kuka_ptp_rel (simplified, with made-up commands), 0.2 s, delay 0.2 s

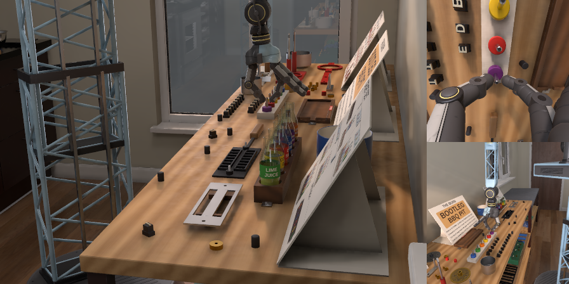R joints -66 64 -2 112 18 -1 4, 316 512 71, 8 7 -99, 72 68 10, 13, tips 0 -19 176, 30 122 159, 0 17 178, -30 121 160. Torso joints 862. Base. Camera 1930 -724 546, -81 51 -30, 54 84 -3

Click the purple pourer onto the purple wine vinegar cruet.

PTP_REL {A1 0.03, A2 0.08, A3 0.02, A4 -0.06, A5 -0.02, A6 -0.01, A7 -0.01}
GRIP(0.0)
SET_thumb({thumb_x 0.0, thumb_y -0.6, thumb_z 0.0})
SET_middle({middle_x 0.0, middle_y -3.1, middle_z 0.1})
